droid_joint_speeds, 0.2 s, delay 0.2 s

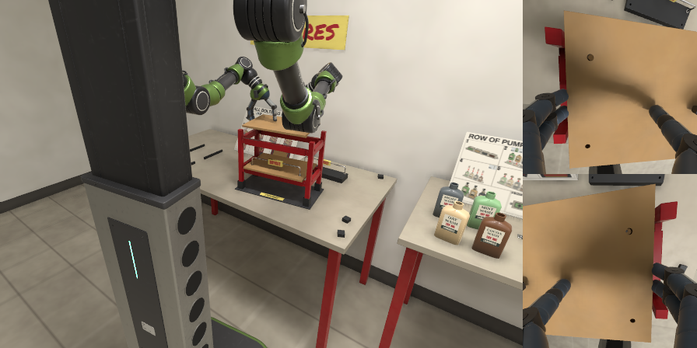R joints -2 37 72 48 -99 104, 687 -97 1088, 5 14 -99, 0 -99 -14, 100, tips 0 -59 146, 12 58 147, -12 58 147. L joints -3 37 72 49 -99 104, 687 93 1090, 5 -14 -99, -1 -99 14, 100, tips 0 59 145, 12 -58 146, -12 -58 146. Torso joints 761. Base. Camera -543 -519 1477, 80 40 -44, 45 -89 1

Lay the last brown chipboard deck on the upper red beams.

[0.00, -0.04, -0.08, -0.01, 0.10, -0.09, 0.32, 0.000, 0.000, 0.000, 0.000, 0.000, 0.000, 0.000, 0.000, 0.000, 0.00, -0.03, -0.10, -0.01, 0.08, -0.10, 0.33, 0.000, 0.000, 0.000, 0.000, -0.001, 0.005, 0.000, 0.000, 0.000, 0.000, 0.000, 0.000, 0.00]
